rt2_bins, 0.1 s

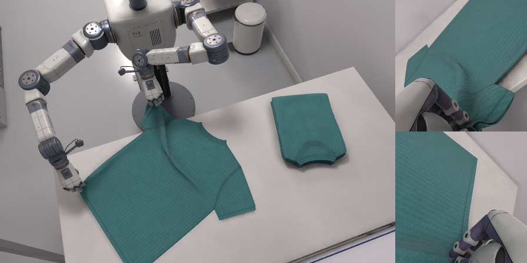R 645 -471 52, 0 -1 -100, 98 18 0, 0, tips 13 42 124, 22 51 126, 4 52 126, -12 47 122, -27 49 109. L 390 -71 114, 0 0 -100, -100 1 0, 0, tips 16 -36 124, 22 -50 125, 3 -45 124, -12 -47 122, -27 -49 109. Base. Camera 1219 -85 1333, -45 12 -89, 32 95 -4

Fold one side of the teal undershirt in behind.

0 133 128 128 128 128 128 255 128 128 128 128 128 128 128 128 128 128 128 128 128 128 128 133 128 128 128 128 128 255 128 128 128 128 128 128 128 128 128 128 128 128 128 128 128 122 128 128
